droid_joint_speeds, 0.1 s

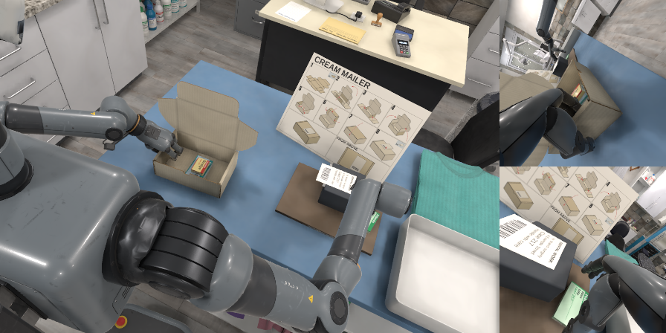R joints 8 50 -1 74 44 -50 12, 560 -593 924, 0 2 -100, 95 -31 0, 96, tips 17 -12 122, 29 105 124, 6 106 125, -18 106 121. L joints 34 51 -63 106 61 -33 -39, 532 64 902, 36 -5 -93, -3 100 -6, 35, tips 17 -21 124, 26 -72 125, 6 -72 125, -13 -40 67. Torso joints 787. Base. Camera -105 -315 1767, 62 10 -78, 31 -94 12

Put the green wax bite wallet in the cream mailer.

[0.13, -0.16, -0.14, -0.41, -0.02, 0.29, -0.16, 0.00, 0.000, 0.000, 0.000, 0.000, 0.000, 0.000, 0.000, 0.000, 0.000, 0.000, 0.000, 0.000, 0.00, 0.00, 0.00, -0.01, 0.00, 0.00, 0.00, 0.64, 0.000, 0.000, 0.000, 0.000, 0.000, 0.000, 0.000, 0.000, 0.000, 0.000, 0.000, 0.000, 0.000, 0.000, 0.000, 0.00]
